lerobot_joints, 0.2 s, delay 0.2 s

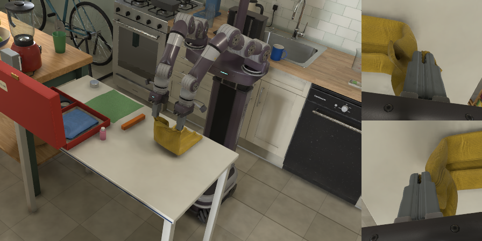R joints -18 74 -25 82 -4 42 -70, 590 -31 1004, 13 0 -99, -99 -1 -13, 3. L joints -9 67 -19 90 -2 34 -79, 586 113 1002, 15 0 -99, 99 0 15, 4. Torso joints 831. Base. Camera 1801 858 2048, -70 -43 -58, -59 80 12
{"right_j1.pos": -17.7, "right_j2.pos": 73.7, "right_j3.pos": -24.9, "right_j4.pos": 82.1, "right_j5.pos": -3.9, "right_j6.pos": 41.9, "right_j7.pos": -69.8, "right_grip.pos": 3, "left_j1.pos": -8.9, "left_j2.pos": 66.6, "left_j3.pos": -19.3, "left_j4.pos": 90.0, "left_j5.pos": -2.4, "left_j6.pos": 34.1, "left_j7.pos": -79.1, "left_grip.pos": 4, "t1.pos": 831.4, "forward.pos": 0.0, "left.pos": 0.0, "turn_left.pos": 0.0}

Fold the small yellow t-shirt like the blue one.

{"right_j1.pos": -17.8, "right_j2.pos": 72.3, "right_j3.pos": -25.1, "right_j4.pos": 82.5, "right_j5.pos": -3.8, "right_j6.pos": 43.0, "right_j7.pos": -69.9, "right_grip.pos": 0, "left_j1.pos": -8.9, "left_j2.pos": 65.8, "left_j3.pos": -19.5, "left_j4.pos": 90.3, "left_j5.pos": -2.2, "left_j6.pos": 35.1, "left_j7.pos": -79.4, "left_grip.pos": 0, "t1.pos": 831.3, "forward.pos": -0.1, "left.pos": 0.0, "turn_left.pos": 0.0}
